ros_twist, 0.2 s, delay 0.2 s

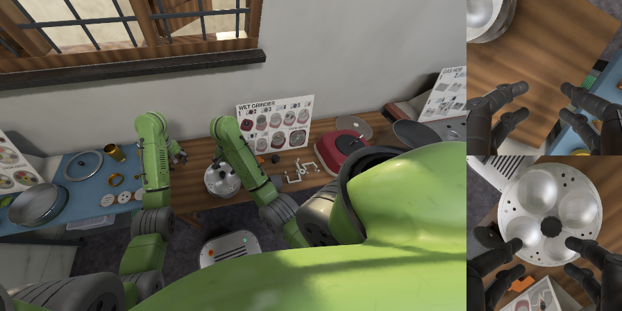R 423 -99 162, 0 0 -100, 73 68 0, 50, tips 18 -33 146, 18 33 146, -18 33 146, -18 -33 146. L 512 120 161, 0 -1 -100, -32 95 0, 37, tips 18 26 146, 18 -27 147, -18 -27 147, -18 27 147. Base. Camera 99 -21 788, 50 -16 -85, -31 -95 0

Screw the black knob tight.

right_twist: {linear: {x: 0.027, y: -0.242, z: -0.015}, angular: {x: 0.01, y: 0.01, z: 1.59}}
right_gripper: {position: 0.050}
right_thumb: {thumb_x: 0.000, thumb_y: 0.000, thumb_z: 0.000}
right_index: {index_x: 0.000, index_y: 0.000, index_z: 0.000}
right_middle: {middle_x: 0.000, middle_y: 0.000, middle_z: 0.000}
right_ring: {ring_x: 0.000, ring_y: 0.000, ring_z: 0.000}
left_twist: {linear: {x: 0.000, y: 0.000, z: 0.000}, angular: {x: 0.00, y: 0.00, z: 0.00}}
left_gripper: {position: 0.038}
left_thumb: {thumb_x: 0.000, thumb_y: 0.000, thumb_z: 0.000}
left_index: {index_x: 0.000, index_y: 0.000, index_z: 0.000}
left_middle: {middle_x: 0.000, middle_y: 0.000, middle_z: 0.000}
left_ring: {ring_x: 0.000, ring_y: 0.000, ring_z: 0.000}
cmd_vel: {linear: {x: 0.000, y: 0.000}, angular: {z: 0.00}}
